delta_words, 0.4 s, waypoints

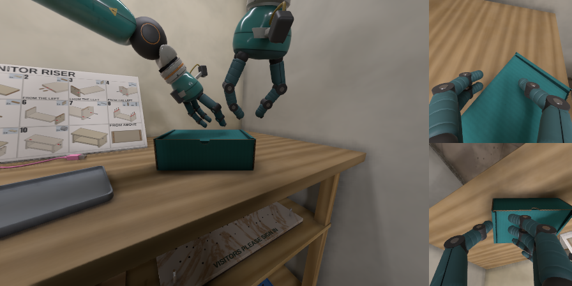R 70 -1 290, -5 96 28, -100 -3 -6, 25, tips 0 -22 146, 12 21 147, -12 20 146. L -5 33 424, 56 74 38, 59 -4 -80, 61, tips 0 40 145, 12 -37 146, -12 -39 147. Base. Head -3 13. Camera 135, 0 23 97, 100 0 0

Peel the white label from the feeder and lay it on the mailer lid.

R right 6 up 5 away 31 tipnear 1 cw 4 tipleft 16 open 1t500500500i500499500m500500500 L left 33 up 29 near 51 tipnear 8 ccw 13 tipleft 3 close 32t500484500i500515500m500518500 B500500500
